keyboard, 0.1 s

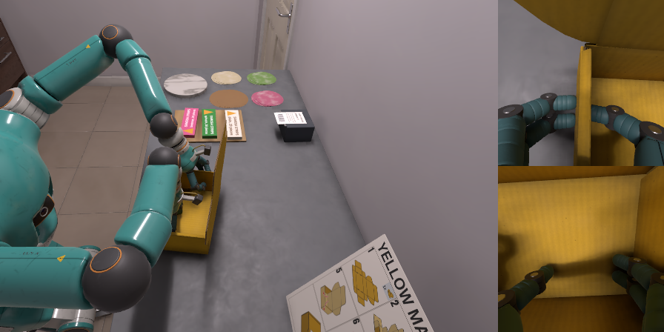R -154 719 497, 2 100 0, -8 0 -100, 74, tips 0 -44 146, 12 47 146, -12 47 146. L -83 711 642, 47 88 -8, -9 -5 -100, 8, tips 0 14 129, 12 -11 129, -12 -12 130. Base. Camera 1537, 5 69 72, 100 -8 0

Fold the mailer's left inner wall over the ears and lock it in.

R> x1 L> d1 r1 l2 x8 thumb 0 2 2 index 0 -2 2 middle 0 -1 1
